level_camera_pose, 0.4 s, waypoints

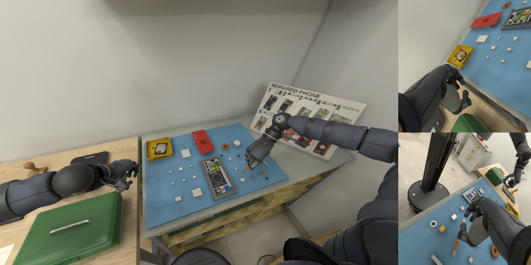R 249 515 334, -3 100 -3, -80 -4 -60, 8, tips 18 30 107, 18 63 108, 7 43 74, -10 40 66, -22 39 59. L -258 489 254, 0 100 0, -20 0 -98, 6, tips 18 -32 106, 18 -61 108, 7 -43 74, -10 -40 66, -21 -39 59. Base. Camera 1458, 0 68 73, 100 0 0
R562629333497600497420496440008t500500500i500500500m500500500r500500500l500500500 L436622313500600500480500402006t500500500i500500500m500500500r500500500l500500500 B500500500

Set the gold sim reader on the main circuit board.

R573632332496600498407496464008
